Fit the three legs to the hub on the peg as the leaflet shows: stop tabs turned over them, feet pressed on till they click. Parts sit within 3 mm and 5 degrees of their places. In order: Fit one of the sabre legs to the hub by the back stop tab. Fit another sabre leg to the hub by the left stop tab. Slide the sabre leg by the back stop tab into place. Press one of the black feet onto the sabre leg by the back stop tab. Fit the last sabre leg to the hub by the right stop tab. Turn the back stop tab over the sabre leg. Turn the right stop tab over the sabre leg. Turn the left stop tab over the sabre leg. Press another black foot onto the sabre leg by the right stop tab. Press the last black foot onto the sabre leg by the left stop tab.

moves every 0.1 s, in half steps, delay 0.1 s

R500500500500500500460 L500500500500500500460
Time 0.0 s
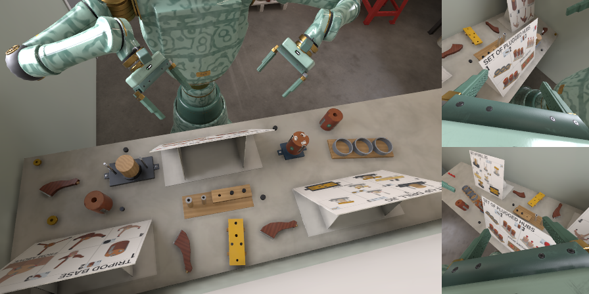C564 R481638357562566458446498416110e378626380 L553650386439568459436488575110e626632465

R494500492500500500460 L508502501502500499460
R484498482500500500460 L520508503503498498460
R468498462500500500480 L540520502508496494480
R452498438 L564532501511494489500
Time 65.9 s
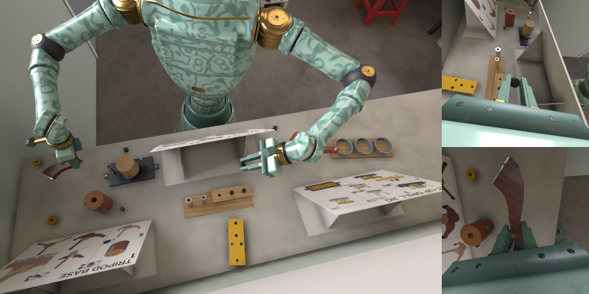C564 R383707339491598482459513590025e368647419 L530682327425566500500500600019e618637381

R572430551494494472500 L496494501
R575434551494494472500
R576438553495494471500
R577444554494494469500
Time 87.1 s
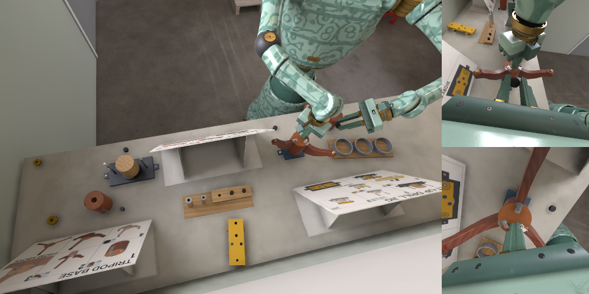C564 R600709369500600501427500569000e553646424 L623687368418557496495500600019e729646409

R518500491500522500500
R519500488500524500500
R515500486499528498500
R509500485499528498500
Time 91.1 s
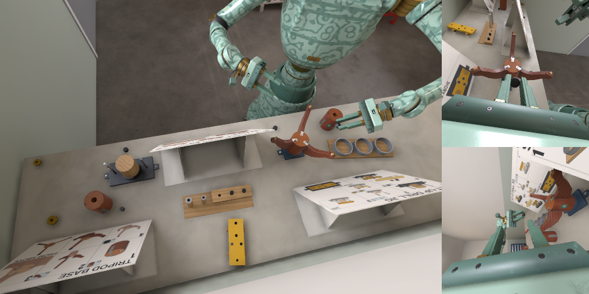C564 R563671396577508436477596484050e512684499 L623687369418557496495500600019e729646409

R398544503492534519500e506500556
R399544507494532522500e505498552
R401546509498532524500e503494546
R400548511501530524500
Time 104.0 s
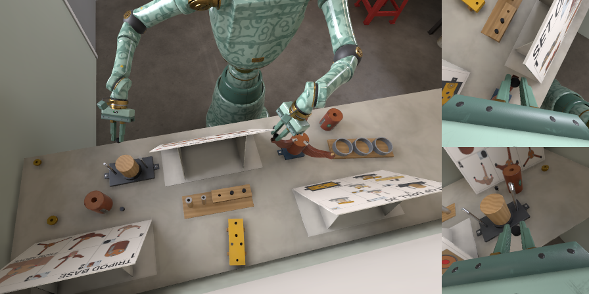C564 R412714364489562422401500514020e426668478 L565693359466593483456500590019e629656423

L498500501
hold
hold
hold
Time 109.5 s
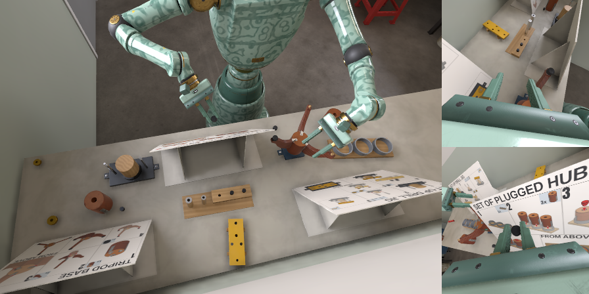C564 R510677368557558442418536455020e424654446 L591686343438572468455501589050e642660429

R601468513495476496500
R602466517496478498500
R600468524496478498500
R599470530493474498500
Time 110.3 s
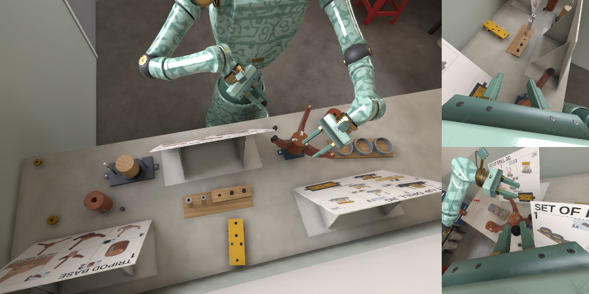C564 R554664378576553462441532426020e451669419 L591686343438572468455501589050e642660429

R587496557489468506500
R587504557488466507500
R586518552486464508500
R583534542483464511500
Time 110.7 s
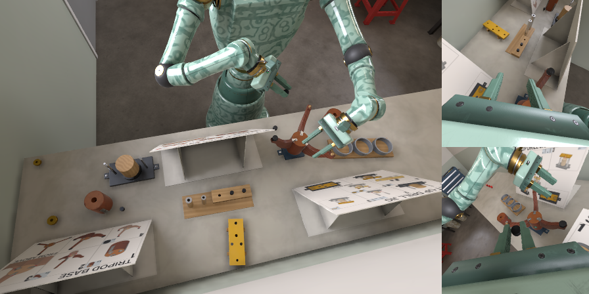C564 R574663390581553476460522411020e466669409 L591686343438572468455501589050e642660429

R576552530481466512500
R566570520483466513500
R550576512486472511500
R535574506489480509500
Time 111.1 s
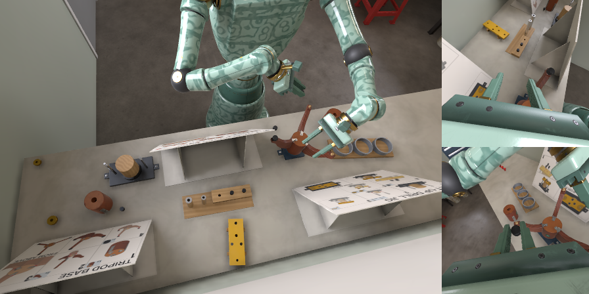C564 R592675397580559491484507401020e480669405 L591686343438572468455501589050e642660429

R520562503492488506500
R507540499
R500520500
R498510501500500500500
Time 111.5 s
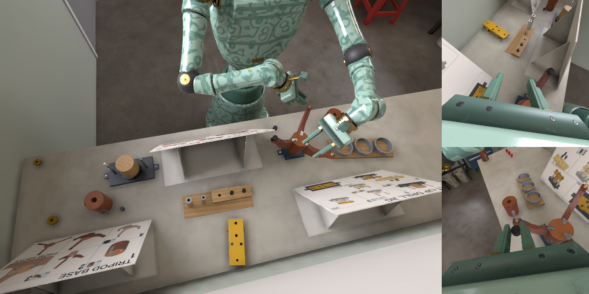C564 R597687398578562496494500400020e484673406 L591686343438572468455501589050e642660429

hold
R500500500
hold
hold
R506500501
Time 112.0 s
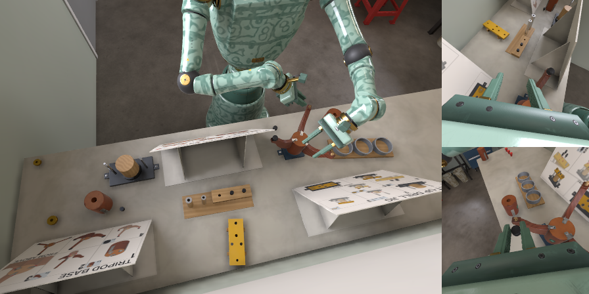C564 R597689398578562496494500400020e484673407 L591686343438572468455501589050e642660429

R514500499
R526500498
R533504497
R534504499
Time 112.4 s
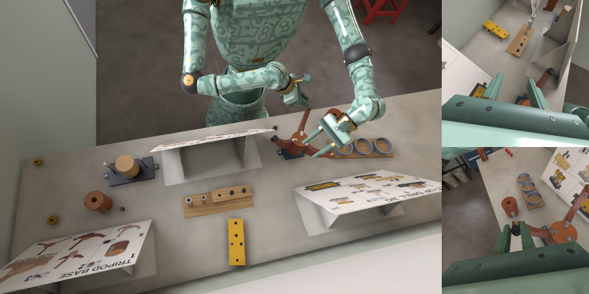C564 R601689398578562496495500400020e487673406 L591686343438572468455501589050e642660429

R529504498
R517506499
R507504499
R501502502
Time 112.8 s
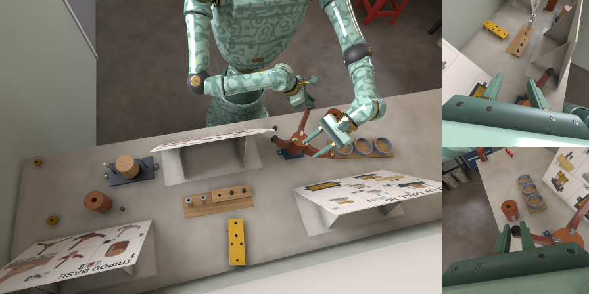C564 R607691397578562496494500400020e493674406 L591686343438572468455501589050e642660429

hold
hold
hold
R500502500
R499506498
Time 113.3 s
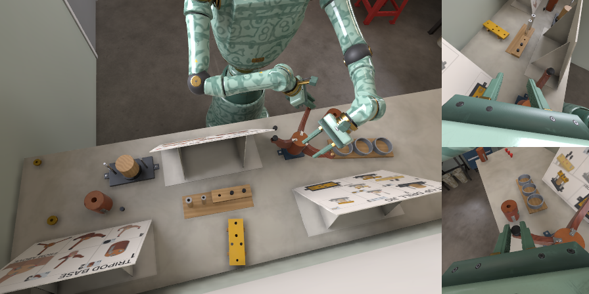C564 R607691397578562496494500400020e493674406 L591686343438572468455501589050e642660429

R500508500
R498510501
R500512503
R501512504
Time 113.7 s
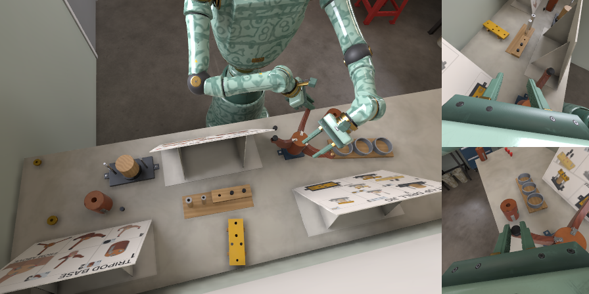C564 R607693397578562496494500400020e493675407 L591686343438572468455501589050e642660429

R501510504
R500514503
R498516501
R499518498
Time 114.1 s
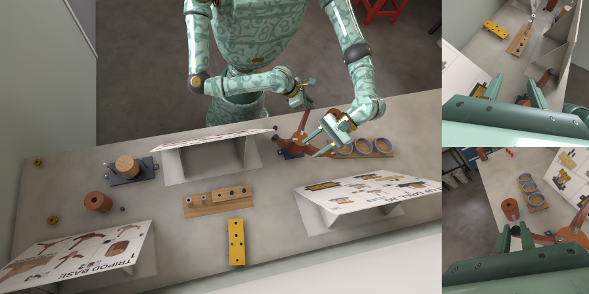C564 R607694398579561496495500400020e493676408 L591686343438572468455501589050e642660429

R499520498
hold
hold
R498504494
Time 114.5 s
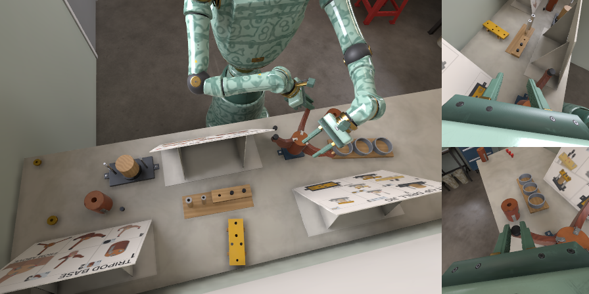C564 R607694399579561496495499400020e493677408 L591686343438572468455501589050e642660429

R497494492
R498488491
R499488496
L500498503
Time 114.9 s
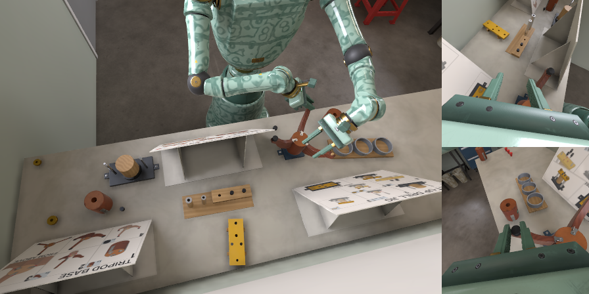C564 R607693397578562496494500400020e493675407 L591686342438572468455501589050e642660429

R498494501
hold
hold
R501502504
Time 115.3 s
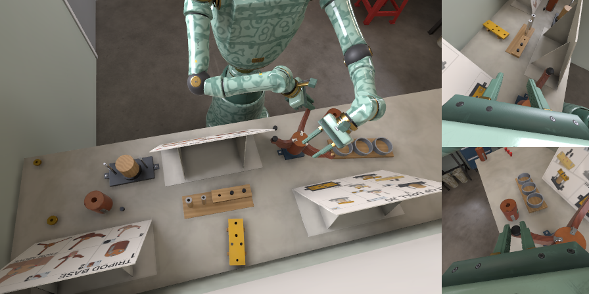C564 R607692397578562496494501400020e493675407 L591686343438572468455501589050e642660429

R501506504497500500530
hold
R498502501
hold
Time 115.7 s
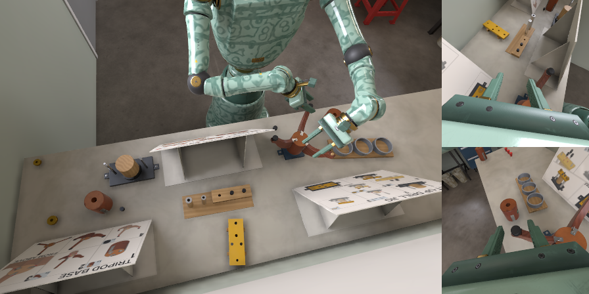C564 R607693397578562495494500400050e493675407 L591686343438572468455501589050e642660429

hold
hold
R500490500
R497478500
R489466499
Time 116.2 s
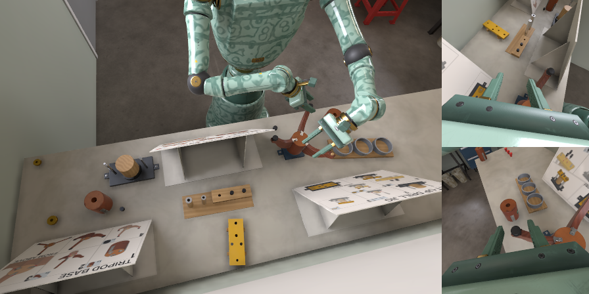C564 R607692397578562495494499400050e493675407 L591686343438572468455501589050e642660429

R475464497
R457490493500498503500
R444524493502498506500
R444554496501496512500
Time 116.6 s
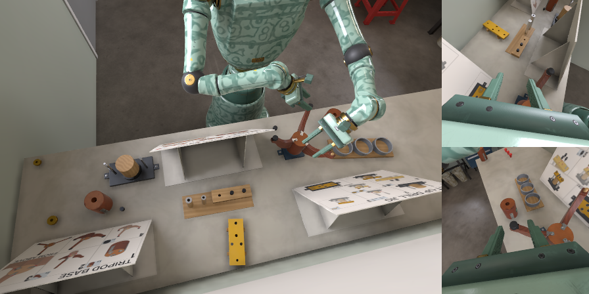C564 R599688396577563496495499400050e488672405 L591686343438572468455501589050e642660429

R450578501499494516500
R457588503501494517500
R458594505502494519500
R460590503499494518500
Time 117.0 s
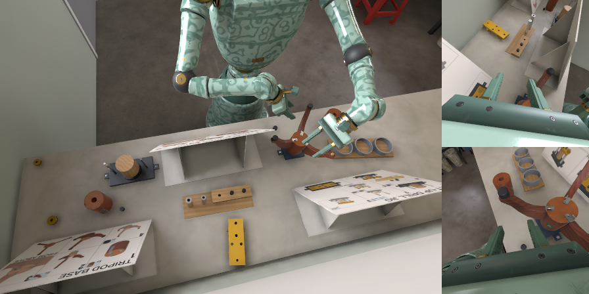C564 R589706396570572499499500400050e480674408 L591686343438572468455501589050e642660429

R461590502501494517500
R471578502500496513500
R482566503501498507500
R492546503
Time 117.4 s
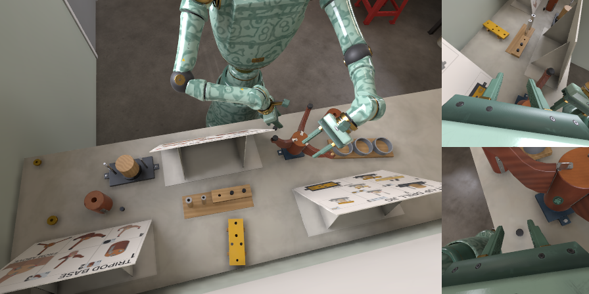C564 R582725397561579502503500400050e477677411 L591686343438572468455501589050e642660429

R497528502500500503500
R500512500
hold
hold
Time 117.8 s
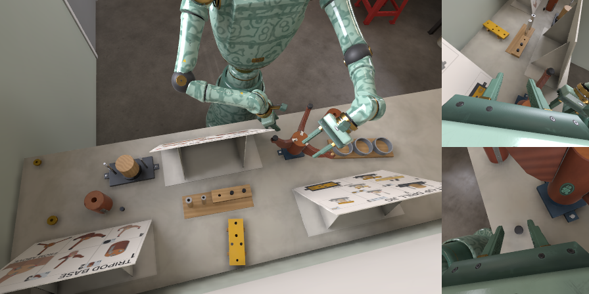C564 R581730397560580502503500400050e478679412 L591686343438572468455501589050e642660429

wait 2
R500504500
R500512497
R502520496
R503522498
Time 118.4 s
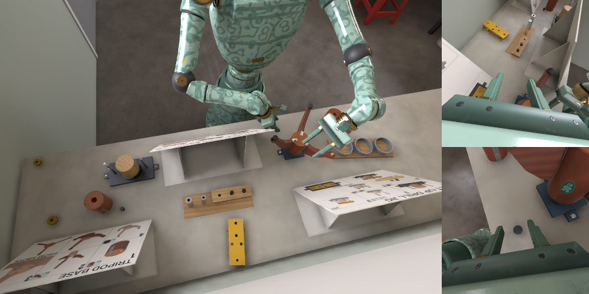C564 R581732396560580502503500400050e478680413 L591686343438572468455501589050e642660429

R503518500
R501512502
hold
hold
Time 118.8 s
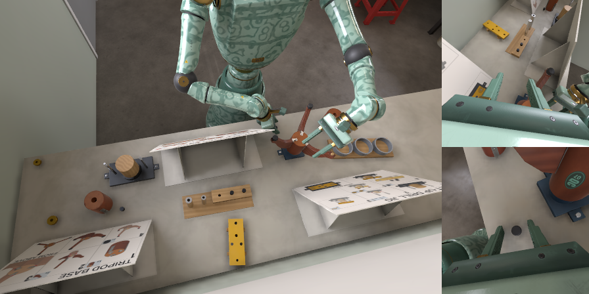C564 R582736396560580502503500400050e479681414 L591686343438572468455501589050e642660429

R500498500500500500460
R500498500500500500460
R500500500500500500465
hold
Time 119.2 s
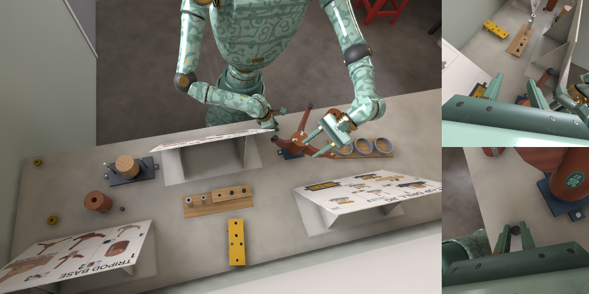C564 R582736396560580502503500400020e479681414 L591686343438572468455501589050e642660429

hold
R498498501
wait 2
R500488500 L510490503
R500476500 L522480506
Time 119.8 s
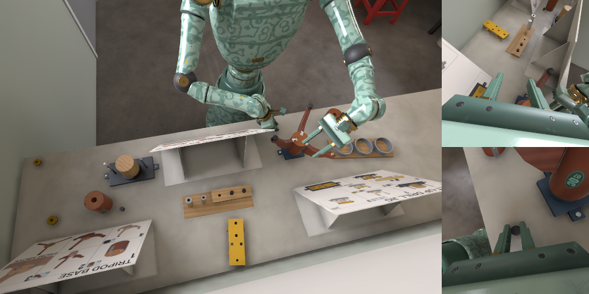C564 R582736396560580502503500400020e479681414 L591686343438572468455501589050e642660429

R503456498500502500500 L544470511
R508436494500504500500 L562464515
R517424479500508500500 L576466517
R523422467500512500500 L583474516
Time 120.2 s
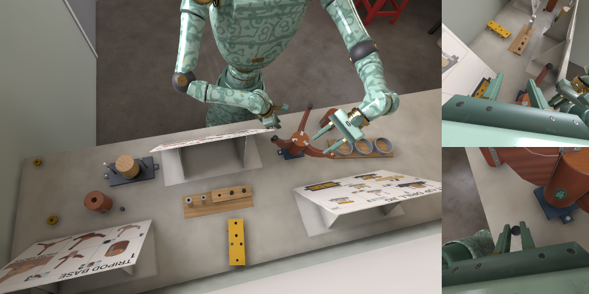C564 R582726395560580501501500400020e478678411 L600680345438572468455501589050e649657431

R530422457500518500500 L587486518e537490522
R535422450500522500500 L589498520
R537424446500522500500 L586512520
R539426442499522498500 L582522518
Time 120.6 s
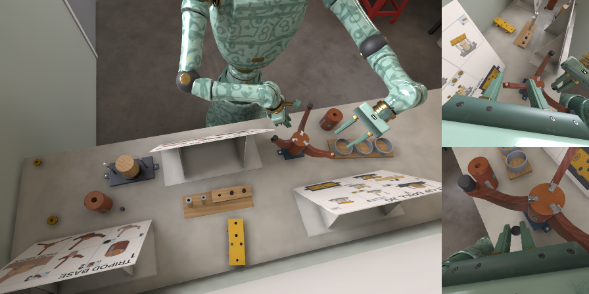C564 R589709385560580493488501401020e485670405 L619677348438571468455501589050e658654436

R539432439499524498500 L575532515
R541436438500526500500 L565536513
R543440434500528500500 L546528510
R543446431497528500500 L526518508
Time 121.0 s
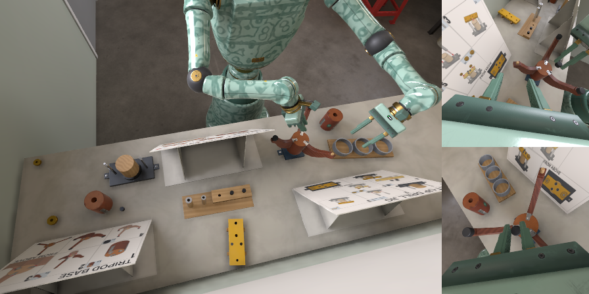C564 R597694372558580483470501404020e496661399 L636683352438571468455501589050e663654440

R545454430497530500500 L511508504
R546466429499530498500
R538488441499526498500e564468504
R527510456497520500500
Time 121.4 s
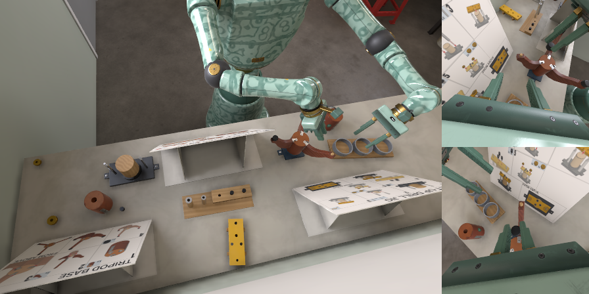C564 R608685356552580471450501413020e512652398 L640686352438571468455501589050e664654441

R513518475
R502516493
R498510501
R498504501
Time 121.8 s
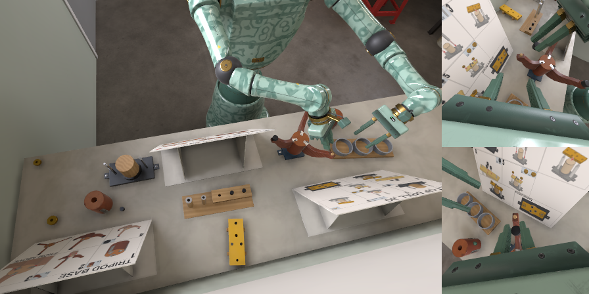C564 R612687350550580466443501418020e519650400 L640686352438572468455501589050e664655441

L500500500
hold
hold
R498500501500502500500
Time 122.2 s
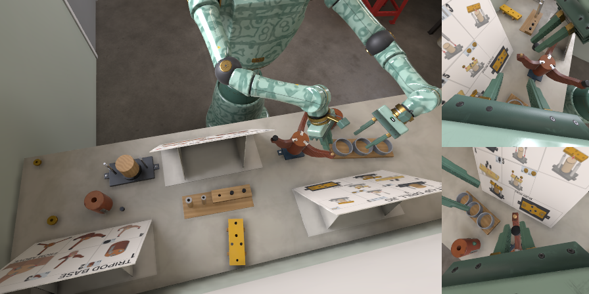C564 R611688350550580466443500418020e518651400 L640686352438572468455501589050e664655441

hold
hold
R505500496
R512502493
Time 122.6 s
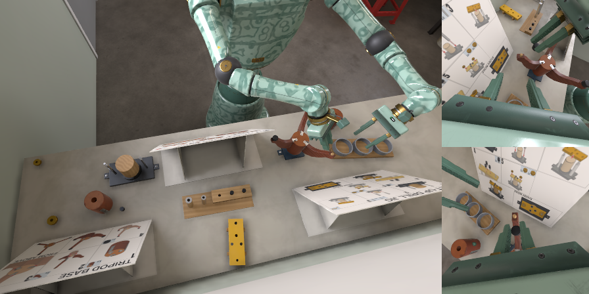C564 R611688350549580465442500419020e518651400 L640686352438572468455501589050e664655441

R522504486
R530508480
R530510480
R523508484e545478519
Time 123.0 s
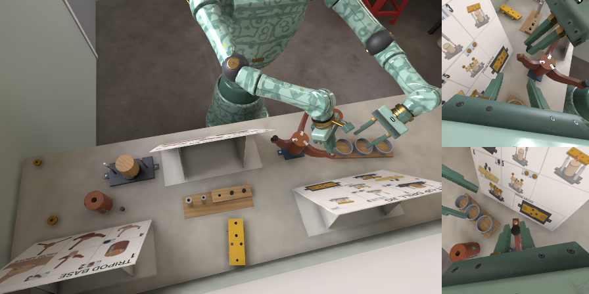C564 R616690346549580466442501418020e526649402 L640686352438572468455501589050e664655441

R513506490e529482511
R505502496
R502502499
hold
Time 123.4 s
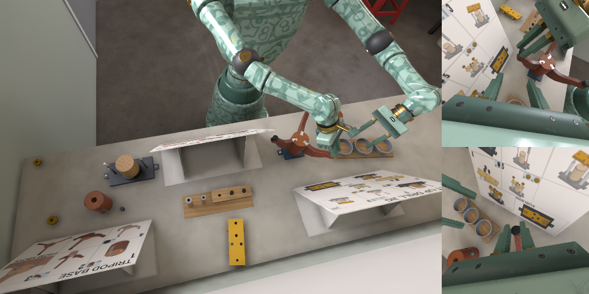C564 R619692344549580465442500418020e533646405 L640686352438572468455501589050e664654441

hold
hold
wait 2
R498504501
R497508502
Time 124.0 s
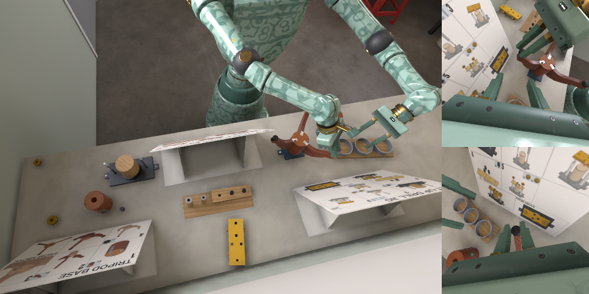C564 R620692344549580465442500418020e533646405 L640686352438572468455501589050e664654441

R498510501
R500508500
R503508500
R503508500
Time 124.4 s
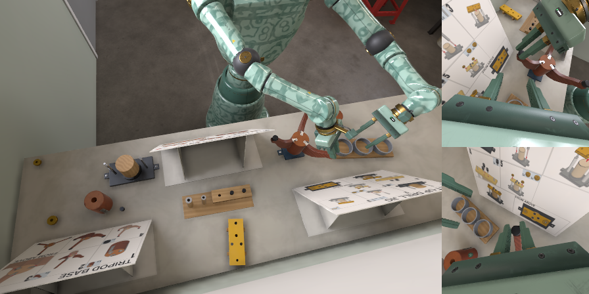C564 R619694344549580465442500419020e534647406 L640686352438572468455501589050e664654441

R502512499
R500514500
R498516501
R498518501
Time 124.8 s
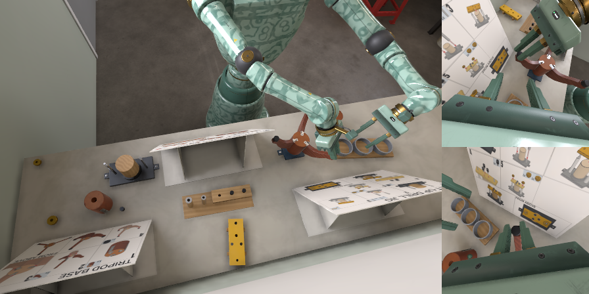C564 R620695343550579465442500418020e536647407 L640686352438572468455501589050e664654441

R497518502
hold
hold
R494504505
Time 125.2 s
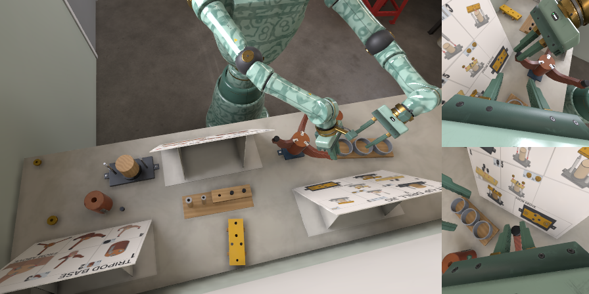C564 R621695343550579464442500418020e536647407 L640686353438572468455501589050e664654441

R492494506
R492488506
R495488504
R498490501
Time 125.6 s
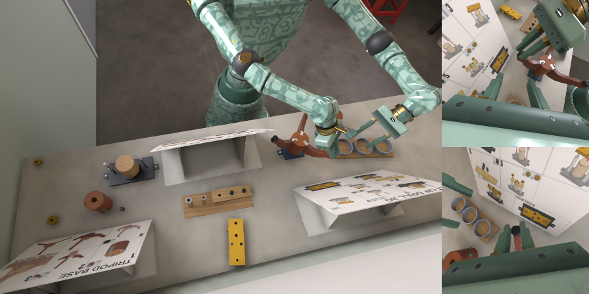C564 R619694344549580465442500419020e533647406 L640686352438572468455501589050e664655441

hold
hold
R500500500
R502504499500500500531
hold
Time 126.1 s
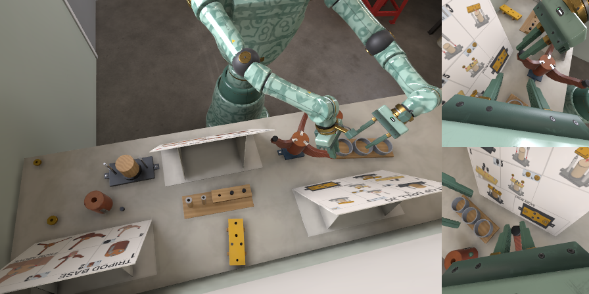C564 R619694344549580465442501418020e533647405 L640686352438572468455501589050e664654441

hold
hold
hold
R500500503
hold
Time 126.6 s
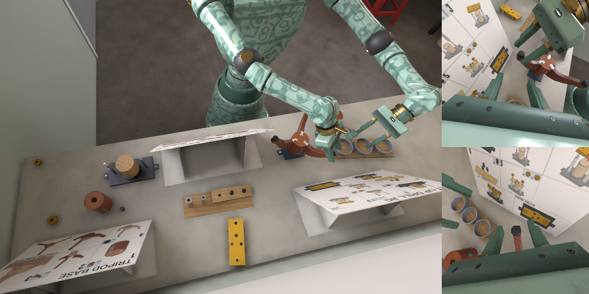C564 R620694344549580466442501418051e534647406 L640686352438572468455501589050e664654441

hold
hold
hold
R500488500 L498486501
R498474501 L500472503
